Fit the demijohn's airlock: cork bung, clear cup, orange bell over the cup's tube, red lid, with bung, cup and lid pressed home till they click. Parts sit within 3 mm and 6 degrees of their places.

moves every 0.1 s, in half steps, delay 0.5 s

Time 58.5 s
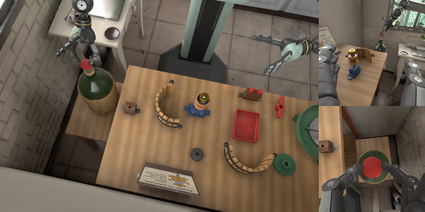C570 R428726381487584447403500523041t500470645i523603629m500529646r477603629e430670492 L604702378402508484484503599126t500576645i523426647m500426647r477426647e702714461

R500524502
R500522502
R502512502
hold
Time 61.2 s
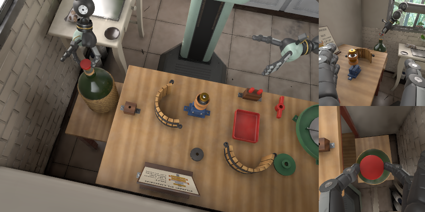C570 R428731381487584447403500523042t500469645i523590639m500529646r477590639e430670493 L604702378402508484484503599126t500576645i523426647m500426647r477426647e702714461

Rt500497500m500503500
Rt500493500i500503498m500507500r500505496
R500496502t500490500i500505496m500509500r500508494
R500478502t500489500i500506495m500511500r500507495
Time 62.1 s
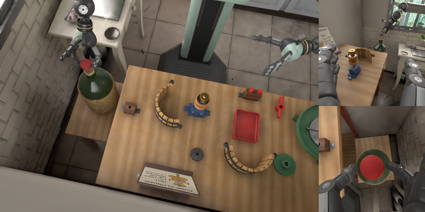C570 R428730382487584447403500523059t500461645i523598634m500538647r477594636e430670493 L604702378402508484484503599126t500576645i523426647m500426647r477426647e702714461

R516462563e519496553
R512474547e516492541
R506488524e508492519
R503496508
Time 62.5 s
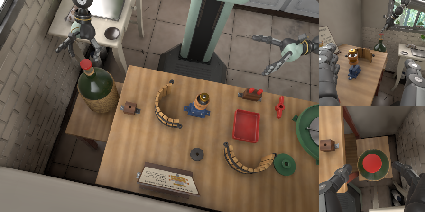C570 R429718387487584447403500523087t500448645i523602630m500552647r477600631e432671497 L604702378402508484484503599126t500576645i523426647m500426647r477426647e702714461

hold
hold
hold
hold
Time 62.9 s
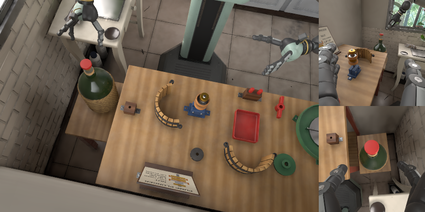C570 R432711398487584447403500523099t500441645i523602629m500558647r477602629e435670506 L605702378402507484484503599126t500576645i523426647m500426647r477426647e702714461

hold
hold
hold
hold
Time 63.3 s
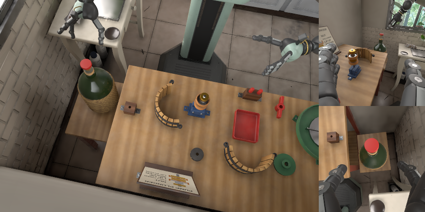C570 R432711399487584447403500523100t500440645i523602629m500558647r477602629e435670506 L604702378402508484484503599126t500576645i523426647m500426647r477426647e702714461

hold
hold
hold
hold
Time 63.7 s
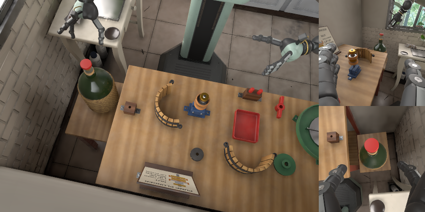C570 R432711399487584447403500523100t500440645i523602629m500558647r477602629e435670506 L604702378402508484484503599126t500576645i523426647m500426647r477426647e702714461

hold
hold
hold
hold
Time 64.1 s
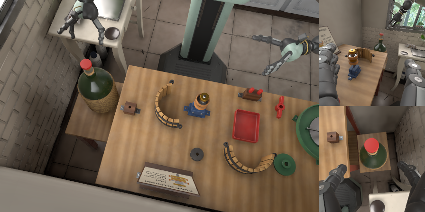C570 R432711399487584447403500523100t500440645i523602629m500558647r477602629e435670506 L604702378402508484484503599126t500576645i523426647m500426647r477426647e702714461

done
